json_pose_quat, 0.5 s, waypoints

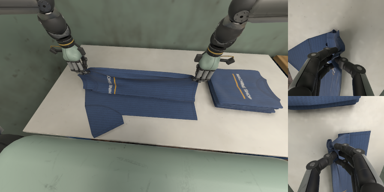R 511 -236 947, 1 0 -100, -100 0 -1, 1, tips 0 -6 142, 23 4 144, 0 13 147, -23 3 144. L 512 363 948, 0 0 -100, 100 0 0, 2, tips 0 5 141, 23 -4 144, 0 -14 148, -23 -4 144. Base. Head 5 58. Camera 124 6 1355, 52 5 -85, 9 -100 0
{"right": {"position": [0.511, -0.236, 0.947], "rotation": [0.003, -0.708, 0.707, -0.001], "gripper": 0.001, "thumb": [0.000, -0.006, 0.142], "index": [0.023, 0.004, 0.144], "middle": [0.000, 0.013, 0.147], "ring": [-0.023, 0.003, 0.144]}, "left": {"position": [0.512, 0.363, 0.948], "rotation": [0.001, -0.709, -0.705, 0.000], "gripper": 0.002, "thumb": [0.000, 0.005, 0.141], "index": [0.023, -0.004, 0.144], "middle": [0.000, -0.014, 0.148], "ring": [-0.023, -0.004, 0.144]}, "base": [0.000, 0.000, 0.000], "head": [0.086, 1.014]}

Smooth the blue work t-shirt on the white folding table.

{"right": {"position": [0.544, -0.237, 0.912], "rotation": [0.004, -0.707, 0.707, -0.002], "gripper": 0.000, "thumb": [0.000, 0.011, 0.133], "index": [0.023, -0.001, 0.141], "middle": [0.000, -0.003, 0.141], "ring": [-0.023, -0.001, 0.141]}, "left": {"position": [0.545, 0.363, 0.913], "rotation": [-0.001, -0.709, -0.706, -0.001], "gripper": 0.000, "thumb": [0.000, -0.010, 0.133], "index": [0.023, 0.002, 0.141], "middle": [0.000, 0.004, 0.140], "ring": [-0.023, 0.002, 0.141]}}
